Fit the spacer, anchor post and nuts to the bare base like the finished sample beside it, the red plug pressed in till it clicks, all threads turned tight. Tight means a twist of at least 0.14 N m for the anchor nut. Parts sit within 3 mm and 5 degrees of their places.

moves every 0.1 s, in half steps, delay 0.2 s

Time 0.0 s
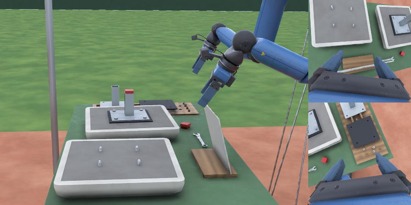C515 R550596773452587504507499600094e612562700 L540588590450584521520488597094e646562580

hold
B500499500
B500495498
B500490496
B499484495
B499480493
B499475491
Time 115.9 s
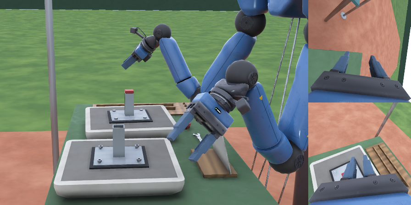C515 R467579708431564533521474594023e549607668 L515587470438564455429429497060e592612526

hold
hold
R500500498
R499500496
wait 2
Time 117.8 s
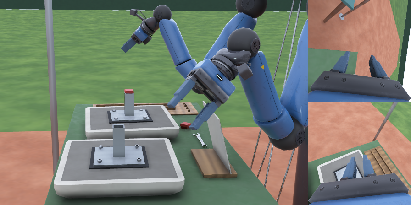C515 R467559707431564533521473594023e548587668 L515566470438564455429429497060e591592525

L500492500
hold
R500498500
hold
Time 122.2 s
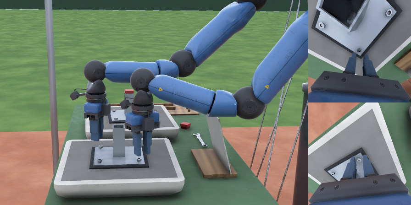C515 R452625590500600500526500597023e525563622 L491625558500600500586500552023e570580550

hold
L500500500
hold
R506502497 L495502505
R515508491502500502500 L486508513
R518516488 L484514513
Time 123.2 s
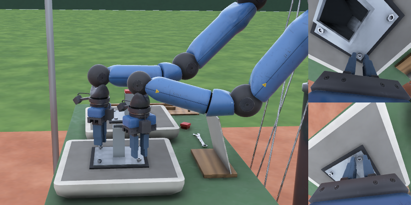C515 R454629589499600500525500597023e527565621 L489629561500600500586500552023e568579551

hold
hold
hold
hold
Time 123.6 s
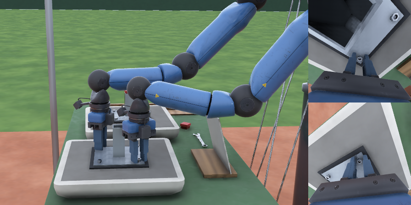C515 R455631588500600500525500597023e527565621 L489631561500600500586500552023e568579551

hold
L500498500
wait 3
R500500500500500500477 L500498500500500500477
hold
hold
R500498500
L500500500
L500500498500500500500
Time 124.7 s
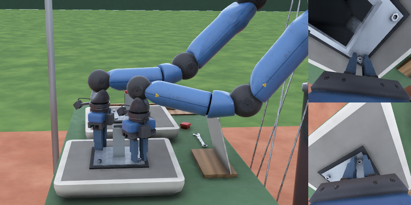C515 R455632589500600500525500597016e527565621 L489631561500600500586500552012e568579551

hold
hold
R500498500500526500500 L500500498500526500500
R500498500500570500500 L500500498500572500500
R500498500500598500500 L500500498500602500500
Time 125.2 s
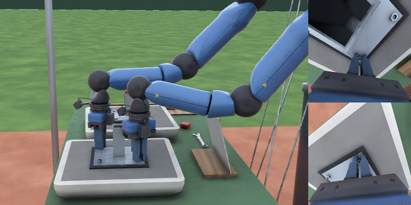C515 R455631588500600500528500596012e527565621 L489631561500600500587500549012e568579551

R500498500500606500500 L500500500500612500500
R500498500500608500500 L500500498500614500500
R500498500500610500500 L500500498500614500500
R500498500500610500500 L500500498500612500500
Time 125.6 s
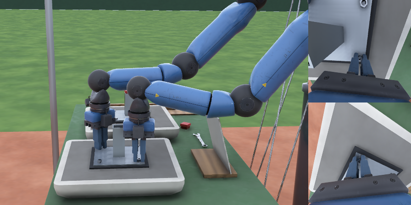C515 R455632588500600500585500553012e527565621 L489631561500600500597500476012e568579551

R500498500500610500500 L500500498500614500500
R500498500500608500500 L500500498500614500500
R498498500500608502500 L500500500500614500500
R498498500500610502500 L500500500500612500500
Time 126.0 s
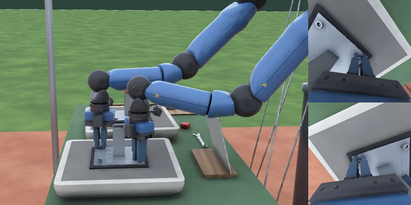C515 R455632588500600500596500473012e527565621 L489631561500600500545500411012e568579551

R498500500500610500500 L500500498500612500500
R498500500500610500500 L500500498500614500500
R498500500500608502500 L500500500500614500500
R498500500500608502500 L500500500500612500500
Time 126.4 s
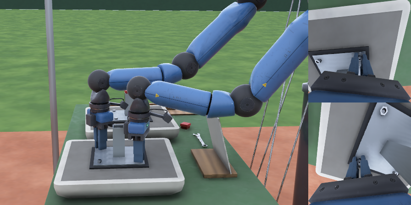C515 R455632588500600500545500411012e527564621 L489631561500600500462500407012e568579551

R498500500500610502500 L500500500500612500500
R498500500500610502500 L500500500500614500500
R498500500500608502500 L500500500500614500500
R498500500500608502500 L500500500500614500500
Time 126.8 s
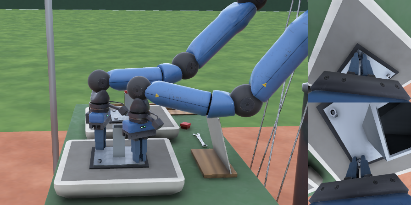C515 R455632588500600500465500406012e527565621 L489631561500600500405500468012e568579551

R498500500500610502500 L500500500500612500500
R498500500500610502500 L500500500500612500500
R498500500500608502500 L500500500500614500500
R498500500500608500500 L500500500500614500500
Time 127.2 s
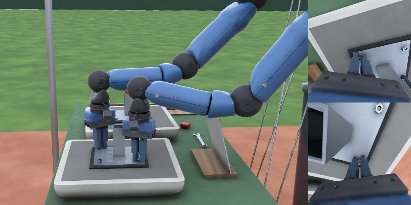C515 R455632588500600500407500463012e527565621 L489631561500600500414500551012e568579551

R498500500500610500500 L500500500500612500500
R498500500500610502500 L500500500500588500500
R500500500500608502500 L500500500500542500500
R500500500500584500500
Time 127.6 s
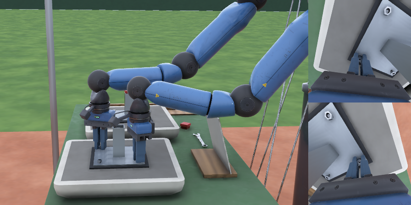C515 R455632588500600500410500544012e527564621 L489631561500600500481500598012e568579551

R500500500500540500500
hold
hold
R500500500500500500510 L500500500500500500510
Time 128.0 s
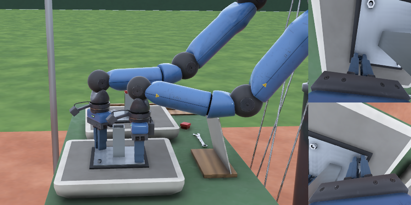C515 R455632588500600500441500581012e527564621 L489631561500600500491500600012e568579551

R500500500500500500509 L500500500500500500509
hold
hold
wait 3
R500498500
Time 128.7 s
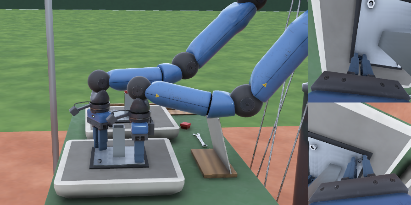C515 R455632588500600500441500581021e527564621 L489631561500600500491500600019e568579551

R500498500500492500500 L500500500500492500500
R500498502500452500500 L500500500500452500500
R500500502500410500500 L500498500500408500500
R500500500502390500500 L500498500500390500500
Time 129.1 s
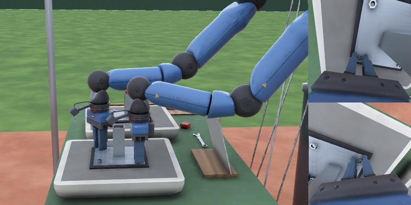C515 R454632588500600500429500570021e527564621 L489632561500600500475500597021e568579551

R500498500500386500500 L500498500500386500500
R502498500500384500500 L500500500500384500500
R502500500500384500500 L500500500500386500500
R500500500500386500500 L502498500500386500500
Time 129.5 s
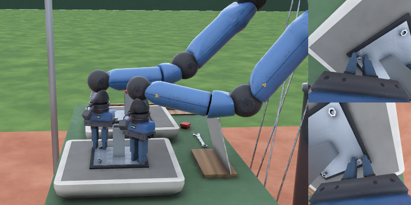C515 R455632588500600500400500493021e527565621 L489632561500600500410500545021e568579551

R500498500500386500500 L502498500500386500500
R500498500500386500500 L500500500500386500500
R500500500502386498500 L500500500500384500500
R500500500502386498500 L500498500500384500500
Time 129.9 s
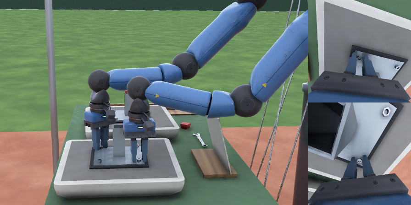C515 R454632588499600500441500419021e527565621 L489631561500600500408500461021e568579551

R500498500500384500500 L500498500500386500500
R502498500500384500500 L500500500500386500500
R502500500500386500500 L502500502500386500500
R500498500500386500500 L502498502500386500500
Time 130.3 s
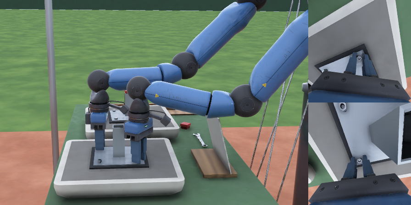C515 R455632588500600501525501403021e527565621 L489631561500600500471500404021e568579551

R500498502500384500500 L500498500500384500500
R500500500500384500500 L500500500500384500500
R500500500502386500500 L500500500500386500500
R500498500502386500500 L500500500500386500500
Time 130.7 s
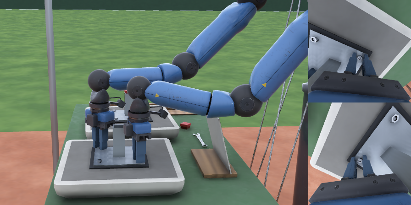C515 R454632588499600500590501457021e527565621 L489631561500600500555500417021e568579551

R502498500500386498500 L500498500500384500500
R502500500500386498500 L502498500500384500500
R500500500500384500500 L500498500500386500500
R500498500500384500500 L500500500500386500500
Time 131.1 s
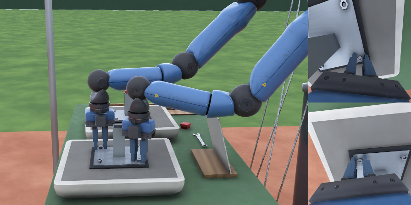C515 R455632588500600500591500541021e527564621 L489631561500600500599500489021e568579551

R500498500500394500500 L500500500500394500500
R500498500500434500500 L502500500500434500500
L502500500500476500500
hold
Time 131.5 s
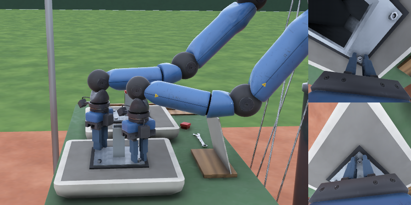C515 R454631588500600500542500591021e527564621 L489631561501600500583499556021e568579551

R500500500500500500500
hold
hold
R502500500500500500479 L500498500500500500479
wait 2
R500498500
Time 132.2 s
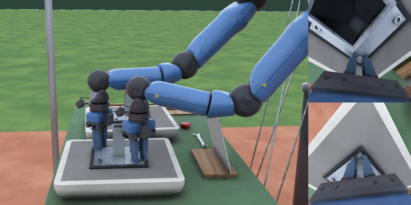C515 R455632588500600500540500592021e527564621 L489631561501600500581499558021e568579551

hold
hold
R500498500500508500500 L500500500500508502500
R500498500500548502500 L500500500500550502500
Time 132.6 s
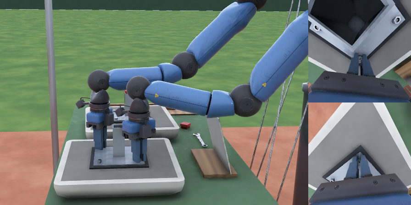C515 R455632588500600501540499592012e527564621 L489631561501600500581499558012e568579551

R500498500500592502500 L500500500500592500500
R500498500500612500500 L500500500500610500500
R500498500500614500500 L500500500500614500500
R500498500500614502500 L500500500500614500500
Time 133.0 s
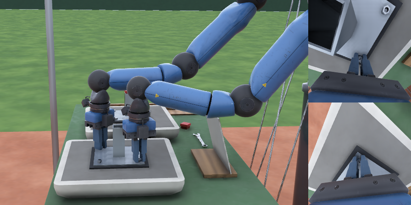C515 R455632588500600501577500563012e527564621 L489631561501600500599499515012e568579551

R500498500500614502500 L500500500500614502500
R500498500500614502500 L500500500500616502500
R500498500500616502500 L500500500500616500500
R498498500500616502500 L500500500500614500500
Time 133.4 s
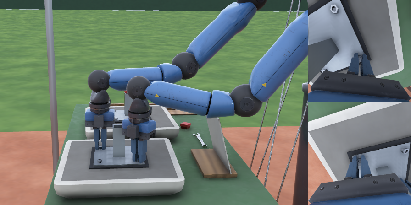C515 R455632588500600501598500482012e527565621 L489631561500600500575500434012e568579551

R498498500500614502500 L500500500500614500500
R498498500500614502500 L500500500500614500500
R498498500500616502500 L500500500500616500500
R498498500500616502500 L500500500500616500500
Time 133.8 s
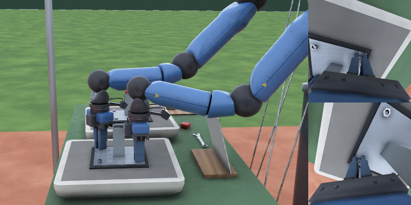C515 R455632588500600501550501413012e527564621 L489631561500600500498500400012e568579551

R498498500500614502500 L500500498500614500500
R498498500500614502500 L500500498500614500500
R498498500500616502500 L500500498500614500500
R498498500500616502500 L500500498500616500500
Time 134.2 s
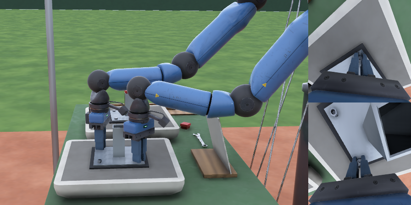C515 R455632588500600500465501406012e527564621 L489631561500600500422500437012e568579551

R498498500500614502500 L500500498500616500500
R498498500500614502500 L500500498500614500500
R498498500500614502500 L500500498500614500500
R498498500500616502500 L500500498500614500500
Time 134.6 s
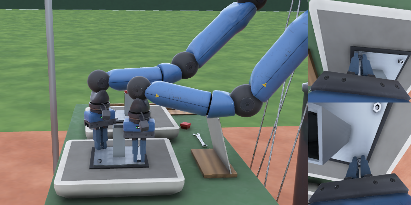C515 R455632588500600500406500467012e527564621 L489631561500600500402500520012e568579551

R498498500500616502500 L500500498500614500500
R498498500500614502500 L500500498500614500500
R500498500500606502500 L500500498500608500500
R500498500502566502500 L498500498500568500500
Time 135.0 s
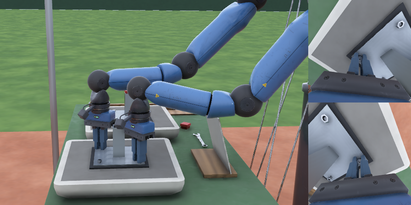C515 R455632588500600500414500551012e527564621 L489631561500600500452500588012e568579551

R500498500502524500500
R500498500500504500500
hold
hold
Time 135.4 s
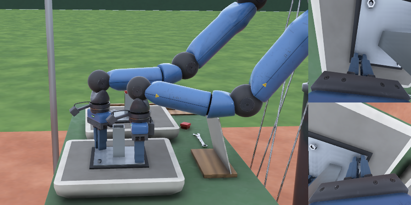C515 R455632588500600500441500581012e527564621 L489631561500600500491500600012e568579551

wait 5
R500496500500500500510 L498500498500500500510
R500496500500500500509 L498500498500500500509
hold
L500500500
hold
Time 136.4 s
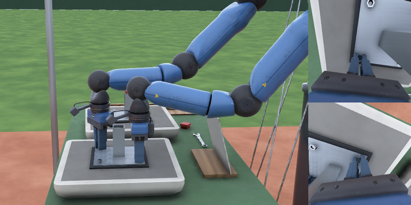C515 R455632588500600500441500581012e527565621 L489632561500600500492500600022e568579551

hold
R502500502500474500500 L500498500500472500500
R500500500500428500500 L500500500500426500500
R500500500500396500500 L500500500500396500500
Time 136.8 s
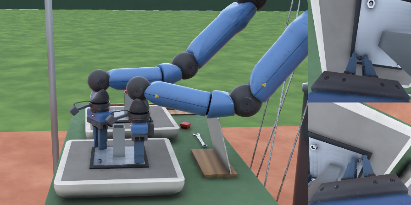C515 R455631588500600500439500579021e527565621 L489632561500600500489500599021e568579551

R500500500500386500500 L500500500500388500500
R502500500500386500500 L500498500500386500500
R502500500502386500500 L502498500500384500500
R500500502502386500500 L502498500500384500500
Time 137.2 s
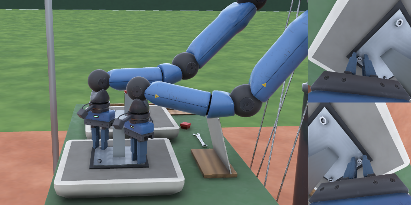C515 R454631588499600500401499514021e527565621 L489632561500600501423500563021e568579551

R500498500500384498500 L500500500500386498500
R500498500500384498500 L500500500500386498500
R500500500500386500500 L500498500498386500500
R500500500500386500500 L500498500498386500500
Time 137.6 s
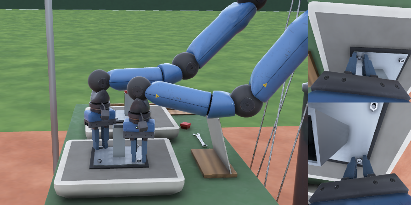C515 R455631588500600500425500433021e527564621 L489632561500600501402501481021e568579551

R502498500500384500500 L500498502500384500500
R502498500500386500500 L500498502500384500500
R500500500502386500500 L502500500500386500500
R500500500502384500500 L500500500500386500500
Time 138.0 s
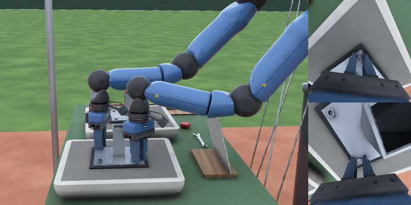C515 R455631588499600500503500400021e528565621 L489631561500600500451500413021e568579551

R500498500500384498500 L500500500500386500500
R500498502500386498500 L500498500500386500500
R500498502500386500500 L502498500500384500500
R500498500500386500500 L500498500500384500500
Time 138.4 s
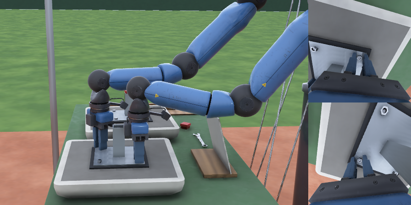C515 R455631588500600500579500438021e527564621 L489631561500600500535500406021e568579551

R502498500500386500500 L500500500500386500500
R502500500500386500500 L500500500500386500500
R500500500500384500500 L502500500500386500500
R500500500500384500500 L502498500500384500500
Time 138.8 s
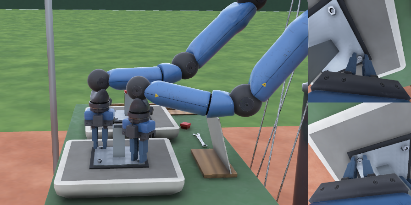C515 R455631588500600500598500520021e527565621 L489631561500600500594500467021e568578551

R500498500500386500500 L500498500500384500500
R500498500500412500500 L500500500500412500500
R500498500500458500500 L500500500500458500500
hold
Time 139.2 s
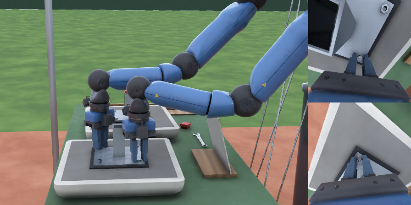C515 R455631588500600500550500587021e527565621 L489631561500600500587499549021e568579551

hold
R500500500500500500479 L500498500500500500479
hold
hold
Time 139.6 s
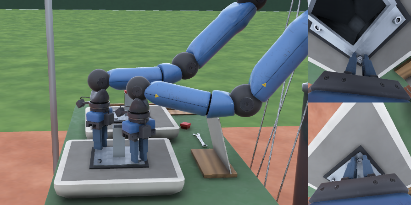C515 R455631588500600500541500591021e527565621 L489631561500600500581499558021e568579551

L500500500
hold
hold
R500500500500508500500 L500500500500508500500
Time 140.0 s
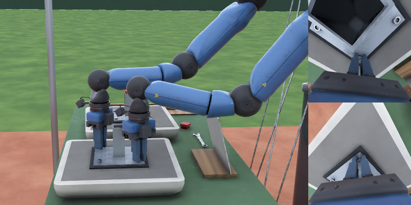C515 R455631588500600500540500591012e527564621 L489631561501600500581499558012e568579551

R500500500500548500500 L500500500500550500500
R500500500500592500500 L500500500500592502500
R500500500500610500500 L500500500500610502500
R500500500500614500500 L500500500500614500500
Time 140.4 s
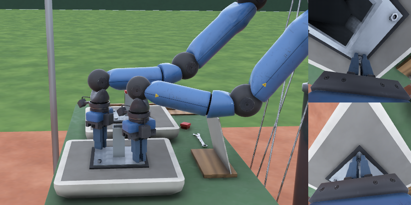C515 R455631588500600500562500578012e527565621 L489631561501600500594499535012e568579551

R500500500500614502500 L500500500500614500500
R500500500500614502500 L500500500500614500500
R500500500500616500500 L500500500500616500500
R500500500500616500500 L500500500500616500500
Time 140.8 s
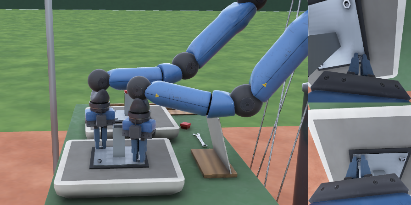C515 R455631589500600500600500504012e527565621 L489631561500600500588500452012e568579551

R500500500500614500500 L500500500500614500500
R498500500500614500500 L500500500500614500500
R498500500500616502500 L500500500500616500500
R498500500500616502500 L500500500500616500500
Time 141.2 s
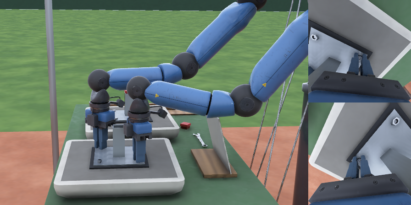C515 R455631588500600500567500426012e527565621 L489631561500600500520500402012e568579551

R498500500500614502500 L500500500500614500500
R498500500500614502500 L500500500500614500500
R498500500500614502500 L500500498500614500500
R498500500500616502500 L500500498502616500500
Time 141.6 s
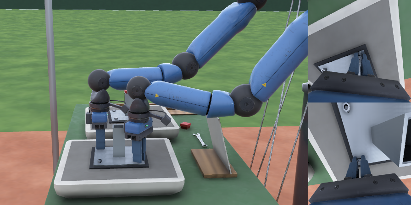C515 R455631588500600500486500401012e527565621 L489631561500600500437500422012e568579551

R498500500500616502500 L500500498502616500500
R498500500500614502500 L500500498500614500500
R498500502500614500500 L500500498500614500500
R498500502500616500500 L500500498500614500500
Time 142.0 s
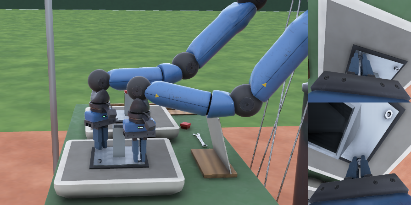C515 R455631588500600500415500447012e527565621 L489631561500600500400500498012e568579551

R498500502500616502500 L500500498500614500500
R498500502500614502500 L500500498500616500500
R500500502500614502500 L500500498500616502500
R500500502500608500500 L500500498500606500500
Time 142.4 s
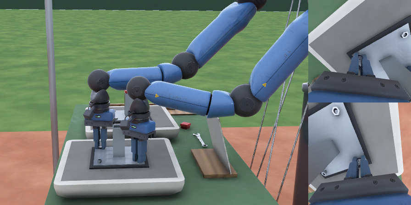C515 R455631588500600500405500531012e527565621 L489631561501600500434500575012e568579551

R500500502502566500500 L500500498500566500500
R500500502502522500500
hold
hold
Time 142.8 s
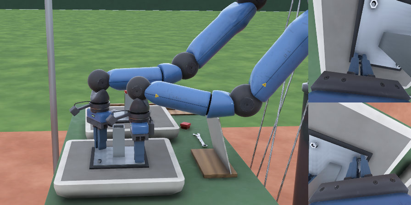C515 R455631588500600500441500580012e527564621 L489631561501600500491500600012e568579551

R500500502500500500510 L500500500500500500510
R500500502500500500509 L500500500500500500509
hold
hold
hold
